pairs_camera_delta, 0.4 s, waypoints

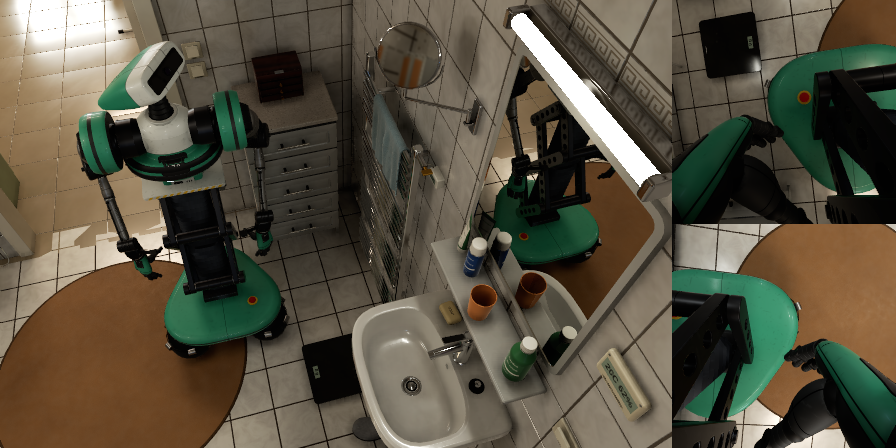R -746 162 2322, 30 -12 95, -11 98 16, 96, tips 15 -12 123, 21 106 124, 4 106 125, -13 107 122, -28 104 102. L -363 81 2380, -56 6 82, -43 -87 -23, 96, tips 15 15 122, 21 -106 124, 4 -106 125, -12 -107 122, -28 -104 102. Camera 2510, -2 -61 -79

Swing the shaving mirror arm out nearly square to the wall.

R: position x=+0 y=-13 z=-14 rotation rx=+0.1 ry=+0.0 rz=+0.0 | L: position x=-6 y=-12 z=-16 rotation rx=+0.9 ry=-0.5 rz=-1.0 thumb thumb_x=+16 thumb_y=+6 thumb_z=-3
